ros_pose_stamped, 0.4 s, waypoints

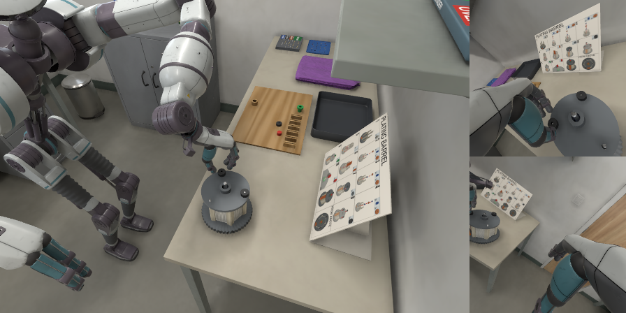R 515 -497 340, 0 0 -100, 100 0 0, 119, tips 21 -14 152, 30 130 154, 6 130 155. L 705 -46 180, 0 -2 -100, -73 -68 2, 32, tips 22 -31 153, 34 -84 154, 9 -84 154. Base. Camera 915 -585 844, -20 65 -73, 96 27 -2
right_pose: {position: {x: 0.5153, y: -0.4966, z: 0.3400}, orientation: {x: 0.707, y: 0.707, z: -0.001, w: 0.000}}
right_gripper: {position: 0.1190}
right_thumb: {thumb_x: 0.0213, thumb_y: -0.0136, thumb_z: 0.1519}
right_index: {index_x: 0.0300, index_y: 0.1296, index_z: 0.1536}
right_middle: {middle_x: 0.0057, middle_y: 0.1303, middle_z: 0.1545}
left_pose: {position: {x: 0.7053, y: -0.0457, z: 0.1804}, orientation: {x: 0.917, y: -0.398, z: 0.003, w: 0.012}}
left_gripper: {position: 0.0323}
left_thumb: {thumb_x: 0.0219, thumb_y: -0.0314, thumb_z: 0.1532}
left_index: {index_x: 0.0337, index_y: -0.0842, index_z: 0.1542}
left_middle: {middle_x: 0.0090, middle_y: -0.0840, middle_z: 0.1544}
base: {forward: 0.0000, left: 0.0000, turn_left: 0.000}

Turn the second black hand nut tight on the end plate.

right_pose: {position: {x: 0.5153, y: -0.4961, z: 0.3396}, orientation: {x: 0.707, y: 0.707, z: 0.000, w: 0.000}}
right_index: {index_x: 0.0300, index_y: 0.1295, index_z: 0.1536}
right_middle: {middle_x: 0.0057, middle_y: 0.1302, middle_z: 0.1545}
left_pose: {position: {x: 0.7042, y: -0.0467, z: 0.1684}, orientation: {x: 0.984, y: -0.180, z: -0.004, w: 0.000}}
left_gripper: {position: 0.0298}
left_thumb: {thumb_x: 0.0209, thumb_y: -0.0344, thumb_z: 0.1532}
left_index: {index_x: 0.0337, index_y: -0.0828, index_z: 0.1542}
left_middle: {middle_x: 0.0090, middle_y: -0.0815, middle_z: 0.1544}
base: {forward: 0.0001, left: 0.0000, turn_left: 0.000}
